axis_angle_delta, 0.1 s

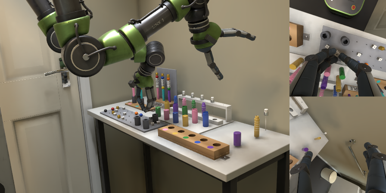R 578 -349 300, 78 -23 -58, 47 -39 79, 126, tips 0 -75 146, 12 74 147, -12 74 147. L 498 35 79, 0 0 -100, -18 98 0, 3, tips 0 11 145, 12 -12 147, -12 -6 146. Base. Camera -174 -952 416, 55 80 -24, 81 -58 -7

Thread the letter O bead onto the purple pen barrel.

right position: 0.0 0.0 0.0; rotation: -0.93 0.34 -0.10 0.1; index: 0.0 0.0 0.0; middle: 0.0 0.0 0.0
left position: 1.6 2.0 6.3; rotation: -0.03 0.10 -0.99 13.2; gripper: 0.0; thumb: 0.0 -0.4 -0.1; index: 0.0 0.6 -0.2; middle: 0.0 0.0 0.0
base: 0.0 0.0 0.0
